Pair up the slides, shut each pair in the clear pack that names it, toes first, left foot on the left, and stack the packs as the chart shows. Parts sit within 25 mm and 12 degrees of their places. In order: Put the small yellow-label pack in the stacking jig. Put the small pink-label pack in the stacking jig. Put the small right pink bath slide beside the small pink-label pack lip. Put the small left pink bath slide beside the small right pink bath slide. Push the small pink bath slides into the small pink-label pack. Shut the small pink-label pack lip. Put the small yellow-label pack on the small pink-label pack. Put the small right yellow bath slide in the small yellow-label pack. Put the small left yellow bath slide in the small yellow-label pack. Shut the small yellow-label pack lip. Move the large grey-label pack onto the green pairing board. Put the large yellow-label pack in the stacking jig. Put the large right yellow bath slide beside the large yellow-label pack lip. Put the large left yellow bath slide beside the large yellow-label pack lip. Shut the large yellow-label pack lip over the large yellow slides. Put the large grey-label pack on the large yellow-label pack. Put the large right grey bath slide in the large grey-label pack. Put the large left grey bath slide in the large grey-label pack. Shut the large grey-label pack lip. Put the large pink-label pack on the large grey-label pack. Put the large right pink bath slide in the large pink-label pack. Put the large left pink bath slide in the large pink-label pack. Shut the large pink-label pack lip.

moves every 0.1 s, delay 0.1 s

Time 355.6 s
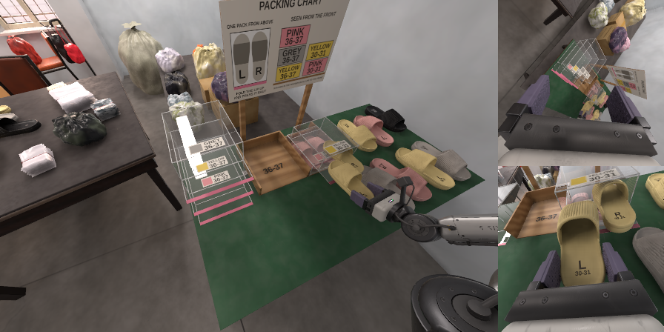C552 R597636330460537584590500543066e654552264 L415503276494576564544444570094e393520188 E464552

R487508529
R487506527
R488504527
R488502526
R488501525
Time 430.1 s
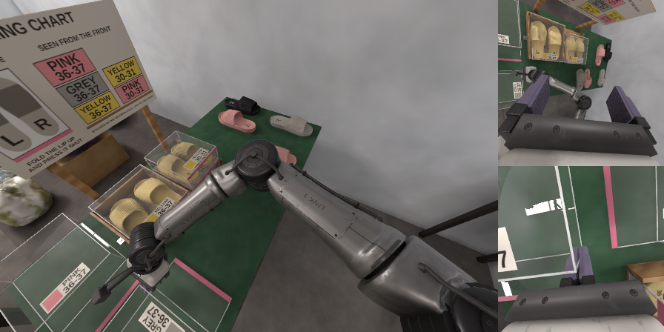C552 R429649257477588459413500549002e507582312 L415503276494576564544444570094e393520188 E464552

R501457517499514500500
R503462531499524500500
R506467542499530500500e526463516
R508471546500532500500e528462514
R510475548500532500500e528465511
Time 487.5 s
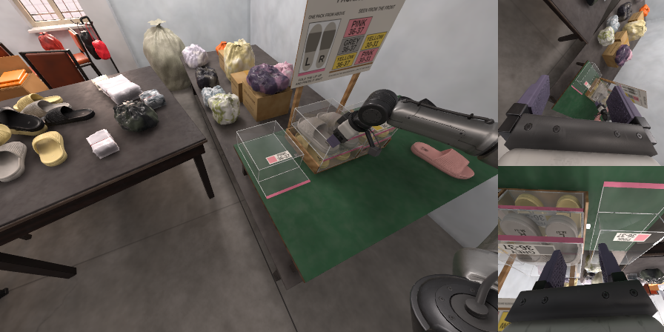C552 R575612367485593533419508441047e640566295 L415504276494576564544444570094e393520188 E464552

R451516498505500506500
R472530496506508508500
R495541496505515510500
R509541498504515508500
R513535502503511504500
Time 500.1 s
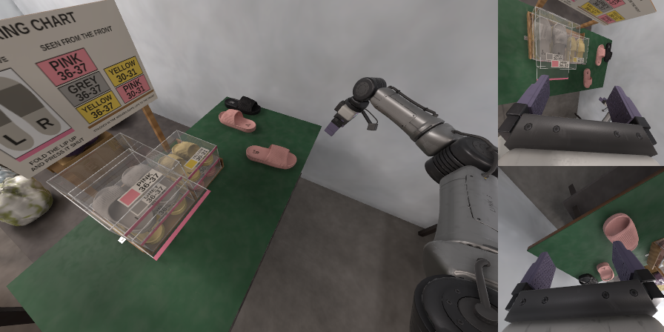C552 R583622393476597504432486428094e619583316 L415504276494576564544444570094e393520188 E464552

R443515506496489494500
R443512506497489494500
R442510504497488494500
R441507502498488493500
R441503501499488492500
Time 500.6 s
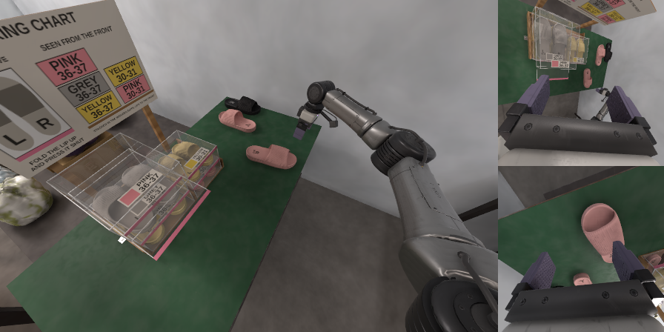C552 R552629396487599493448487416094e592587328 L415504276494576564544444570094e393520188 E464552

R442502500500488491500
R443502499501489491500
R443505498502489491500
R448513498503490491500
R457523497503491492500
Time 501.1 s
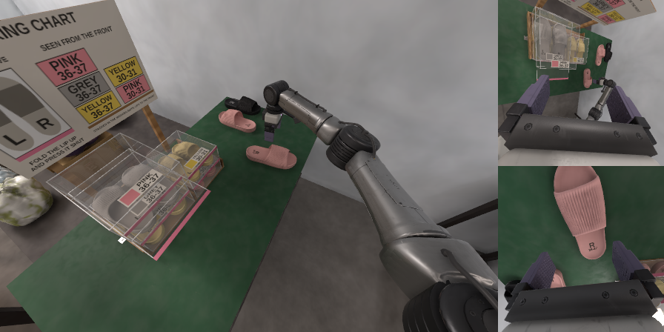C552 R520632396506600493466495406094e561587332 L415504276494576564544444570094e393520188 E464552

R474532497502494494500
R490535498
R499528500
R501518501
R500509500
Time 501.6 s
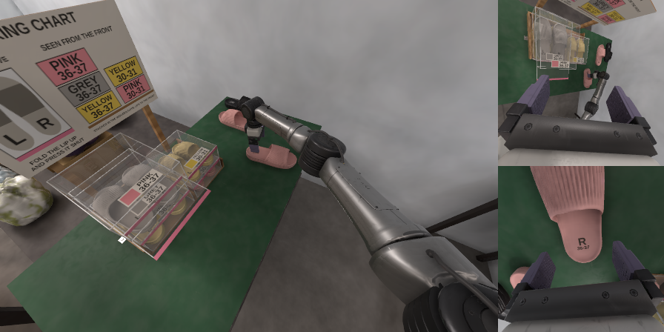C552 R511646395513599496472500404094e550592330 L415504276494576564544444570094e393520188 E464552

hold
hold
hold
R500503500
R500509500
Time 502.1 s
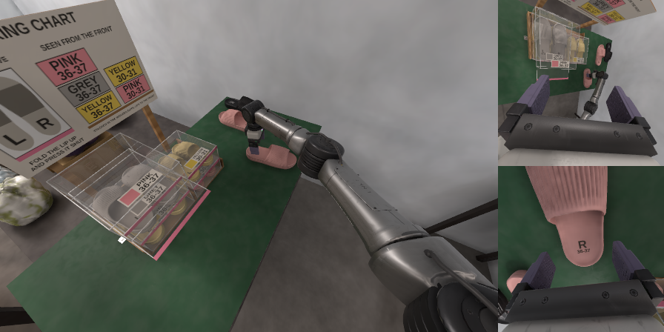C552 R511648395513599496472500404094e550593329 L415504276494576564544444570094e393520188 E464552

R501517499
R501522499
R502523499
R501521499501500500500
R502519499
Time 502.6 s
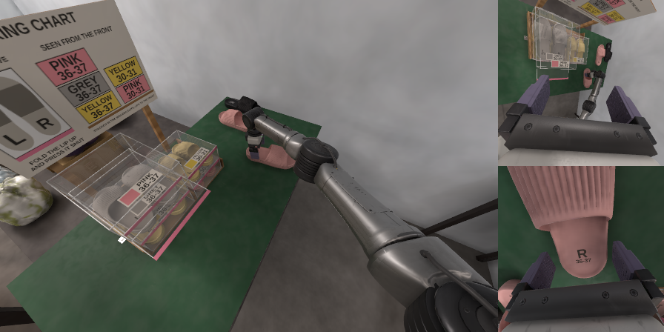C552 R511657394513599496472500404094e547597328 L415504276494576564544444570094e393520188 E464552

R503516500
R502509500
R500503500
hold
R500500500500500500460
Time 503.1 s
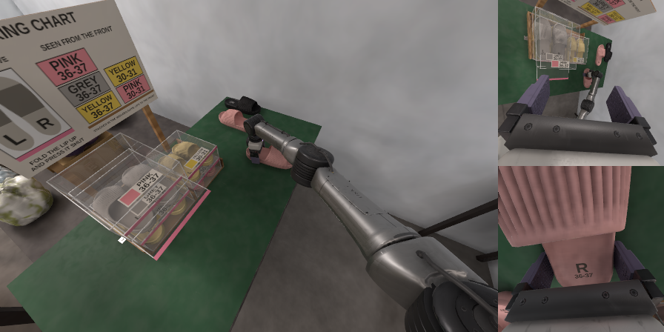C552 R512664394513599497472500404094e545600326 L415504276494576564544444570094e393520188 E464552

R500500500500500500460
R500500500500500500460
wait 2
R500500500500500500460
R500500500500500500490
R500500500500500500490
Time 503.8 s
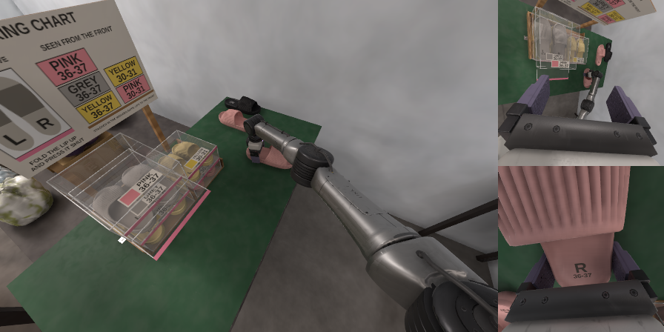C552 R512664394513599497472500404085e545600326 L415504276494576564544444570094e393520188 E464552

R500500500500500500490
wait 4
R500487500
R499472499499500500500e516487507
R500460499e520481509
R500455498499498500500
R500461490499490500500
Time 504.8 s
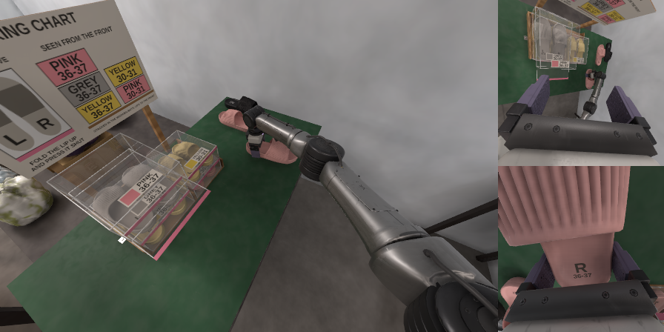C552 R512649394513599496473500404086e554593330 L415504276494576565545444570094e393520188 E464552

R499469480500482500500
R499479470500475499500
R499484466499470499500
R497487464499468500500
R496487464499467500500e526495499
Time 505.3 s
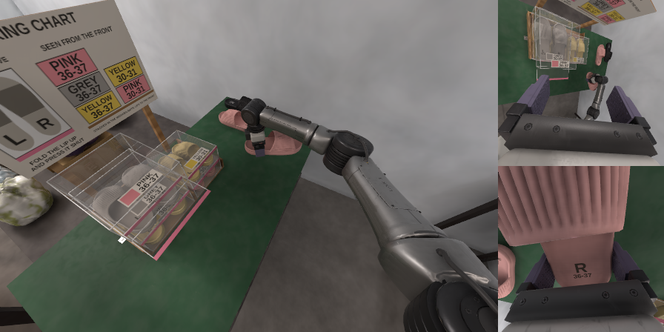C552 R511637380514599502514500401086e569592331 L415504276494576564544444570094e393520188 E464552

R495486464499467500500e522493499
R494485464499468500500e518493499
R494486463500468499500
R493487463500467499500
R492487462499467500500
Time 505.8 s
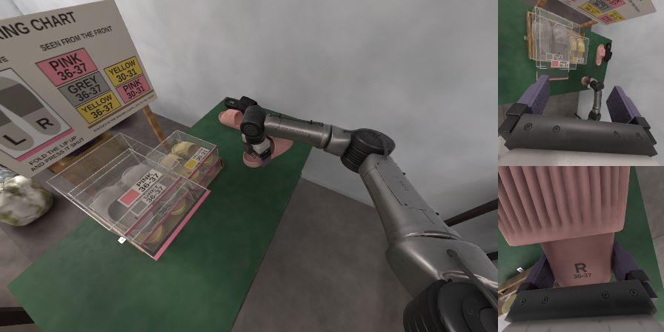C552 R508629358510599511573500432086e582588330 L415504276494576564544444570094e393520188 E464552

R491486462499468500500
R491485461500468500500
R490485460500467500500
R490486459499467500500
R490487459499468500500
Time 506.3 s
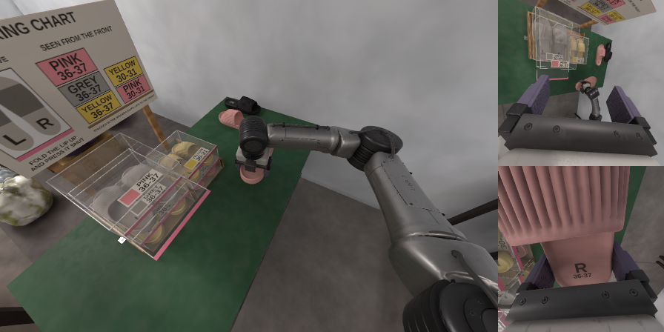C552 R503621336502599514599500487086e583586330 L415504276494576564544444570094e393520188 E464552

R490486458500468500500
R490485457500468500500
R490486456500468500500e486493503
R490486455500467500500e483493503
R491486454500467500500e480494503
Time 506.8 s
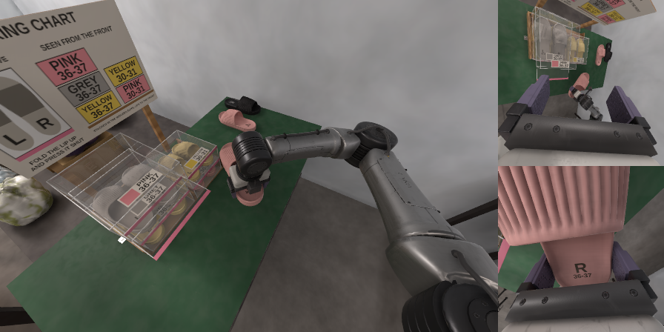C552 R498614313494599513588500547086e578583332 L415504276494576564545444570094e393520188 E464552

R491486454499468500500e477494503
R492487455499470500500
R493487459500472500500
R495491470500479500500
R496494481499487500500
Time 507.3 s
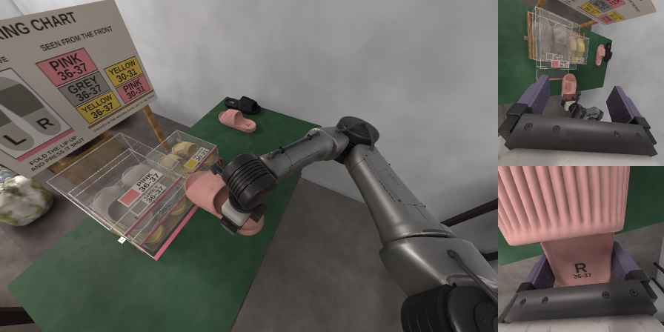C552 R495608291489599509555499584086e567581333 L415504276494576564544444570094e393520188 E464552

R498497491
hold
R500500500500500501500
hold
R499500500
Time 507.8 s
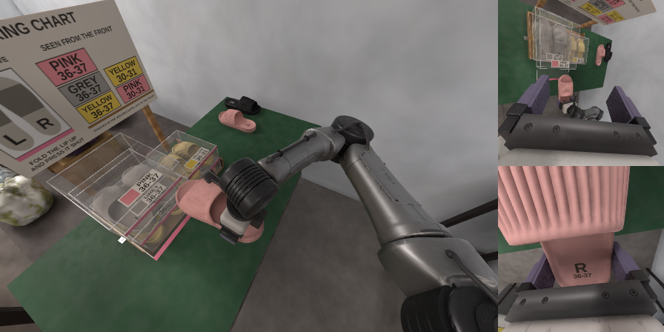C552 R494607288488599507548500588085e563580333 L415504276494576564545444570094e393520188 E464552

R495502502
R490504506
R482508511
R475511514
R470512516
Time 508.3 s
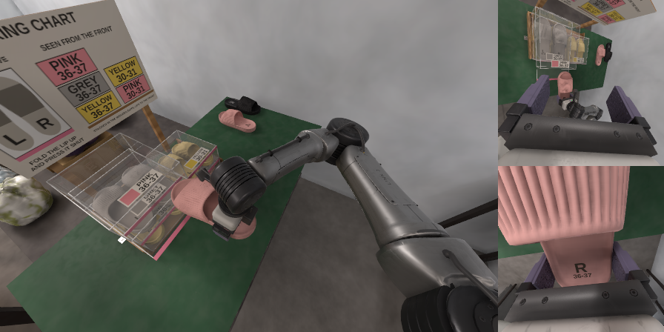C552 R487610292488599506548500588085e559582332 L415504276494576564544444570094e393520188 E464552

R469511517501499501500
R470509516
R472507516
R472506515
R473504514
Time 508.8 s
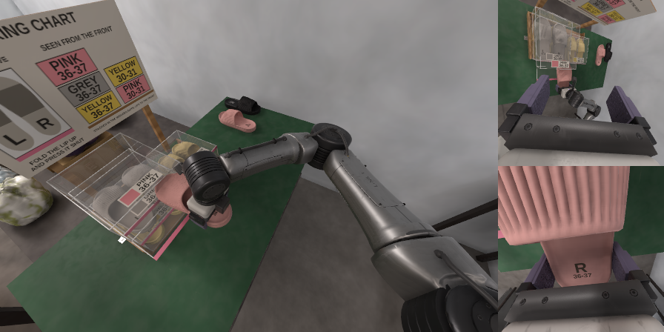C552 R472615300488599507547500588085e552585331 L415504276494576564544444570094e393520188 E464552

R474502514
R474500515
R474500514
R474500514
R474500514
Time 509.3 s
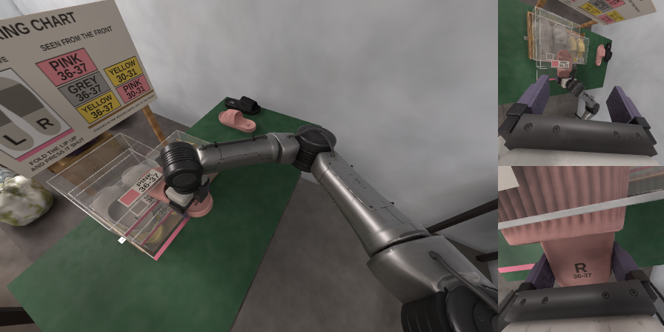C552 R457616309488599507547500588085e539584329 L415504276494576564544444570094e393520188 E464552

R477499513500500500510
R486499508
hold
R500500500501500501500
hold
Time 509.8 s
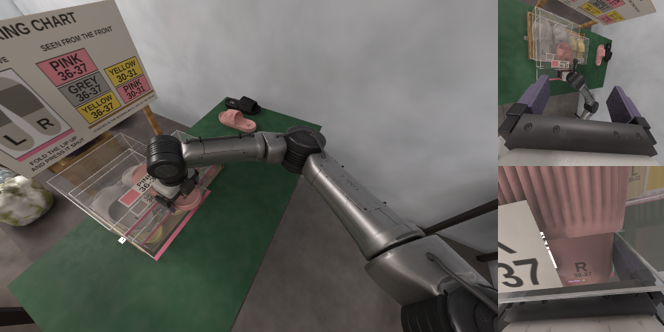C552 R450616312488599507547500588094e534584327 L415504276494576564545444570094e393520188 E464552

hold
hold
hold
R503495498
R506487497500501500500
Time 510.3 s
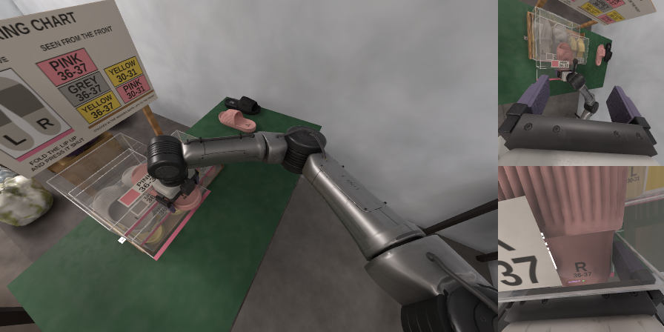C552 R451615312487599507547500588094e535583327 L415504276494576564544444570094e393520188 E464552

R511477495
R516471496499503501500
R520472504498508506500
R523478514496514511500
R526487526495519515500
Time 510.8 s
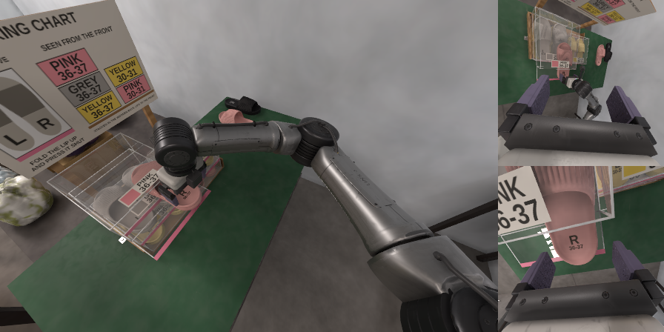C552 R460602313479598506558507581094e545579331 L415504276494576564545444570094e393520188 E464552

R529494534496523518500
R533501537497524518500e561511503
R537506538499523516500
R541511539501523513500
R543513539502522511500
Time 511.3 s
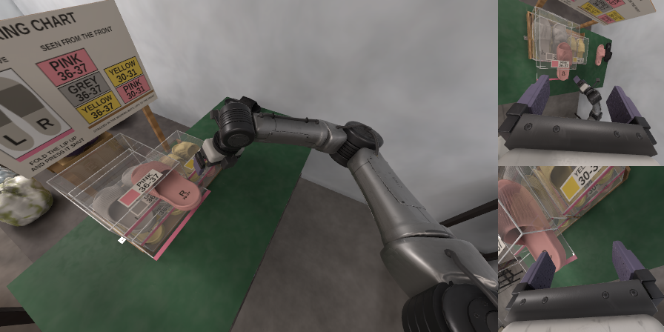C552 R476602331456588516579530553094e571584332 L415504276494576565544444570094e393520188 E464552

R546513538504521510500
R548512536505520509500
R551511534506519508500
R552509533507517507500
R553507532508516506500
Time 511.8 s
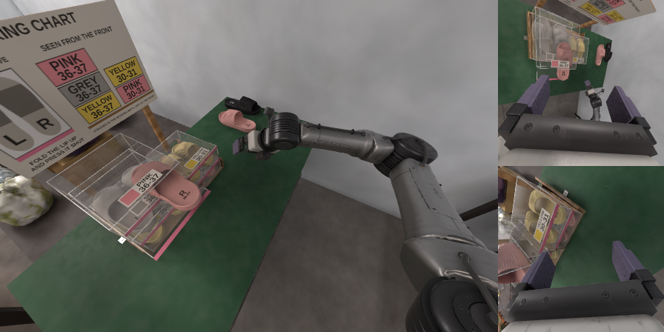C552 R505609353452576544588543521094e607587322 L415504276494576564544444570094e393520188 E464552

R554506530509515504500
R555503529510514503500
R556501528510512503500
R556500527511511502500
R557498526511510501500
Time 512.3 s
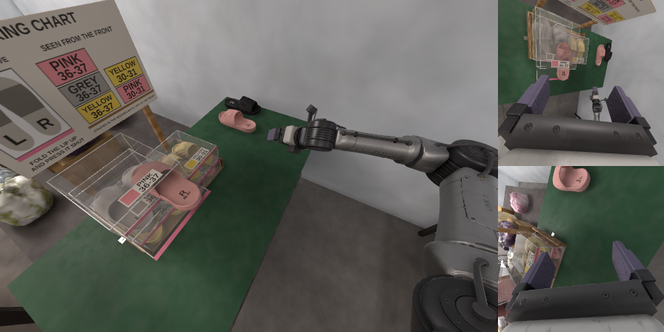C552 R533611367460564565588546509094e626580310 L415504276494576564544444570094e393520188 E464552

R557496525511508500500
R557493524511507499500
R557491523511506498500
R557490522511505497500
R557489520511503497500e516484476
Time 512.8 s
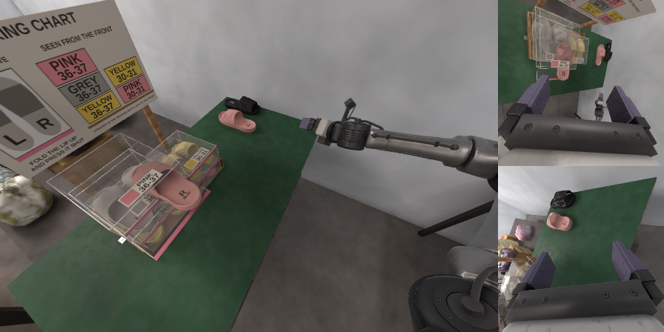C552 R567607382472547583590543506094e642565293 L415504276494576564544444570094e393520188 E464552

R558486519510502496500e515486475
R558485518510501495500e511487479
R557485517509500494500
R556482516508499494500
R556481515507498494500
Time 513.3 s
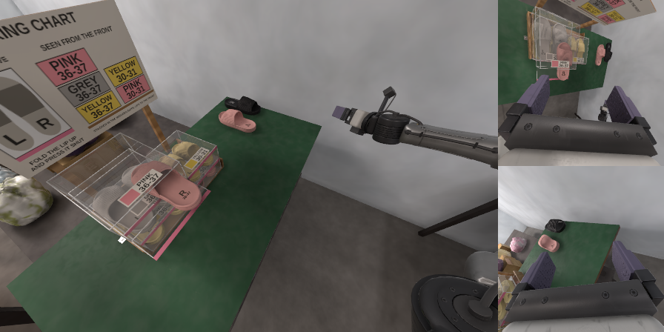C552 R596599391476535590593534512094e647559284 L415504276494576564544444570094e393520188 E464552

R556481513506498493500
R556480511506497493500
R556479510504496492500
R556479509503495492500
R556481510502495491500
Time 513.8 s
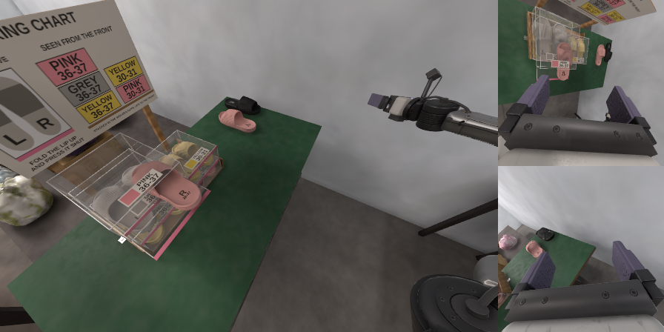C552 R630587398474529592596518522094e649552277 L415504276494576564544444570094e393520188 E464552

R556484511500494491500
R554489512498493490500
R551493512497493490500
R539497509497495493500
R524499505498497496500
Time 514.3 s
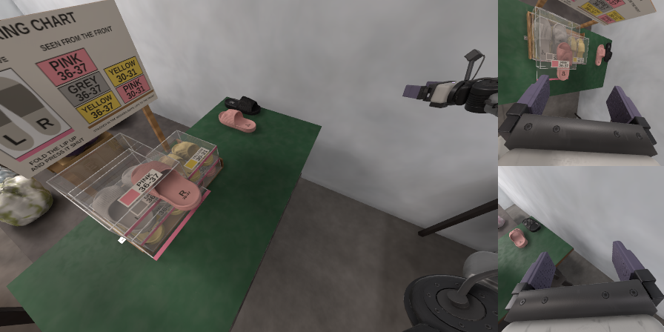C552 R657582403468537587594502534094e645554287 L415504276494576564544444570094e393520188 E464552

R511500502
R503500501500500499500
hold
hold
B500500501
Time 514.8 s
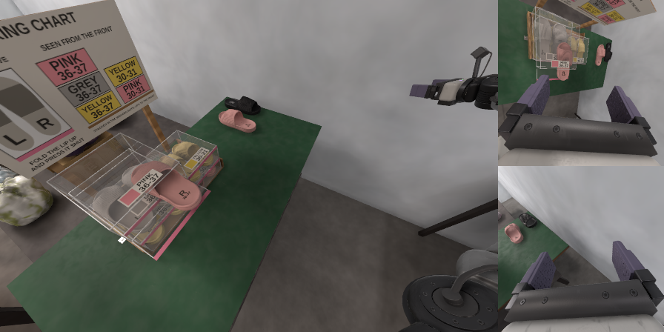C552 R660582404468538587594501535094e644556289 L415504276494576564544444570094e393520188 E464552

B500501507
B500500518
R499501500 B500500531
B500500543
B499500553
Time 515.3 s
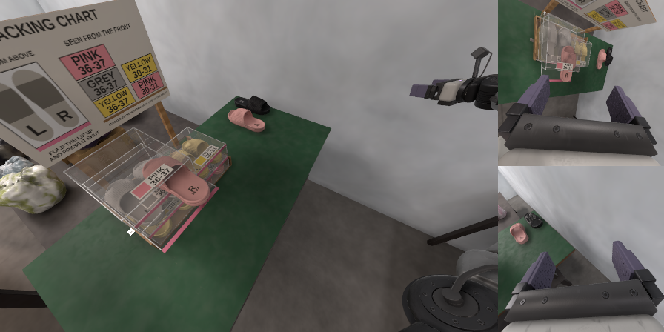C552 R660582404468538587594501535094e644556289 L415504276494576564544444570094e393520188 E464552

B500500562
B501500569
B500500573
B499500575
B500500574
